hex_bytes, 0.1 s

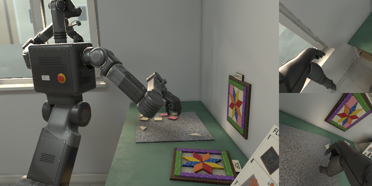R 176 420 1223, 1 100 -2, 88 -2 -48, 25, tips 15 19 125, 15 74 126, 6 44 74, -9 40 66, -21 39 59. L -429 48 1609, 0 100 0, -39 0 -92, 96, tips 15 12 123, 21 -106 124, 4 -106 125, -13 -107 122, -28 -104 102. Base. Camera 527, -1 23 97, 100 4 0

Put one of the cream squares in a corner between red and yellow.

8F471683D7FA7F974BBE48008008008008008008008008008008008008008008007FC7FA802800800800000800800800800800800800800800800800800800800800800800800
